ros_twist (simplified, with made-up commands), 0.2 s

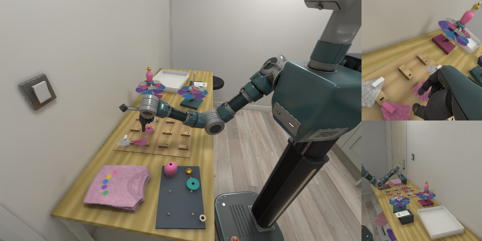R 635 -240 92, 14 2 -99, 10 -100 -1, 8, tips 15 30 124, 16 63 125, 7 43 74, -9 40 66, -21 39 59. Base. Camera 526 435 634, -10 -79 -60, -99 11 2

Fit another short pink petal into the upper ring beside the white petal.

twist: {linear: {x: 0.043, y: 0.064, z: -0.042}, angular: {x: 0.01, y: -0.26, z: -0.60}}
gripper: {position: 0.008}
thumb: {thumb_x: 0.000, thumb_y: 0.000, thumb_z: 0.000}
index: {index_x: 0.000, index_y: 0.000, index_z: 0.000}
middle: {middle_x: 0.000, middle_y: 0.000, middle_z: 0.000}
ring: {ring_x: 0.000, ring_y: 0.000, ring_z: 0.000}
little: {little_x: 0.000, little_y: 0.000, little_z: 0.000}
cmd_vel: {linear: {x: 0.000, y: 0.000}, angular: {z: 0.00}}
